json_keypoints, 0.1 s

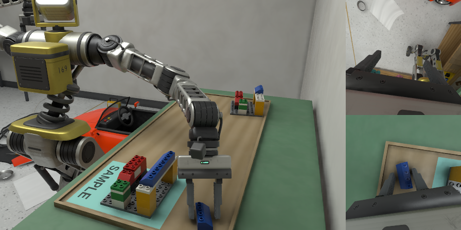R -392 -683 847, -43 -16 -89, -35 94 0, 44. L 288 364 1073, 0 0 -100, 0 -100 0, 110. Base. Camera -891 -794 1272, 87 32 -37, 34 -94 0
{"right": {"points": [-339.8, -664.0, 953.8, -380.4, -713.3, 847.4, -402.8, -653.6, 847.3]}, "left": {"points": [288.5, 364.2, 1193.5, 288.5, 299.2, 1073.5, 288.4, 429.2, 1073.5]}, "base": [0.0, 0.0, 0.000]}

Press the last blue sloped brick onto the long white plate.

{"right": {"points": [-340.5, -664.1, 952.8, -381.0, -713.4, 846.4, -403.4, -653.8, 846.3]}, "left": {"points": [288.4, 364.2, 1193.5, 288.5, 299.2, 1073.5, 288.4, 429.2, 1073.5]}, "base": [0.1, 0.0, 0.000]}
